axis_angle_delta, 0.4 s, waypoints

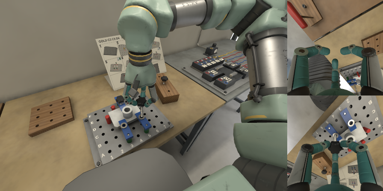R 368 -130 178, 0 -1 -100, 88 47 0, 31, tips 0 -23 146, 20 12 146, -20 12 146. L 342 427 214, 0 0 -100, 98 19 0, 30, tips 0 23 133, 20 -12 132, -20 -12 132. Base. Head -22 43. Camera 101 -29 470, 68 -27 -68, -37 -93 0

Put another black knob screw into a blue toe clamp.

right position: 0.0 0.1 -1.5; rotation: 0.94 -0.34 -0.04 0.4; gripper: 1.6; thumb: 0.0 1.3 -0.5; index: -1.5 -0.9 -0.7; middle: 1.7 -0.9 -0.8
left position: 0.0 0.0 0.0; rotation: 1.00 0.02 -0.03 0.1; gripper: 3.0; thumb: 0.0 0.0 0.0; index: 0.0 0.0 0.0; middle: 0.0 0.0 0.0
base: 0.0 0.0 0.0
head: 0.1 0.0
